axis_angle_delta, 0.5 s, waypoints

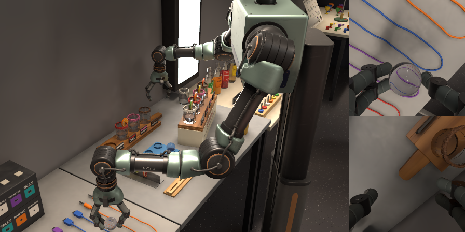R 428 -560 127, 4 -5 -100, 96 28 2, 76, tips 0 -47 145, 12 46 147, -12 45 147. L 517 316 111, 0 1 -100, -100 -1 0, 35, tips 0 25 145, 12 -27 146, -12 -26 147. Base. Camera 293 1176 970, 3 -88 -48, -100 -3 0

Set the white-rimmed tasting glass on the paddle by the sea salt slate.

right position: -11.6 -16.8 -0.8; rotation: -0.28 -0.14 0.95 30.3; gripper: 7.6; thumb: 0.0 0.0 0.0; index: 0.0 0.0 0.0; middle: 0.0 0.0 0.0
left position: 0.0 0.0 0.0; gripper: 2.0; thumb: 0.0 -0.6 -0.1; index: 0.0 0.6 -0.1; middle: 0.0 0.5 -0.1
base: 0.0 0.0 0.0
